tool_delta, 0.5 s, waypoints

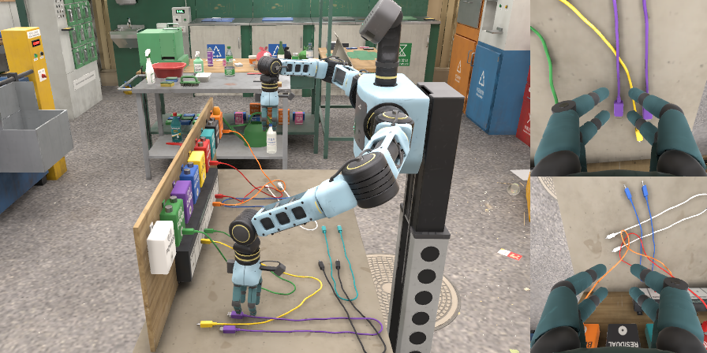R 10 540 1705, -1 100 0, -4 0 -100, 31, tips 19 -24 131, 19 23 131, -19 23 131, -19 -24 131. L -53 764 951, -2 100 0, -17 0 -99, 25, tips 18 21 131, 19 -20 131, -19 -20 131, -19 20 131. Base. Camera 1657, -1 40 92, 100 1 0

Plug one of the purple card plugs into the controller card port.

R500500500500500500501t500499500i500500500m500500500r500500500 L499498520501499500491t500495500i500504500m500504500r500495500 B500500500
